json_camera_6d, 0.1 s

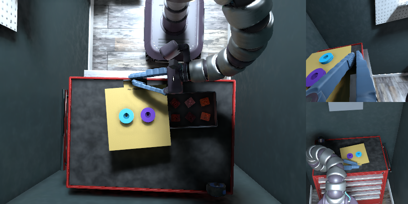R -75 -87 953, -96 9 27, -7 -99 8, 5. Camera 1039, -5 -1 -100
{"arm": {"position": [-0.075, -0.087, 0.953], "rotation": [-0.276, -0.059, -0.959, -0.068, -0.994, 0.081], "gripper": 0.005}}

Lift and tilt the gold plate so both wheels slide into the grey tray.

{"arm": {"position": [-0.052, -0.094, 0.952], "rotation": [-0.236, -0.071, -0.969, -0.072, -0.993, 0.090], "gripper": 0.000}}
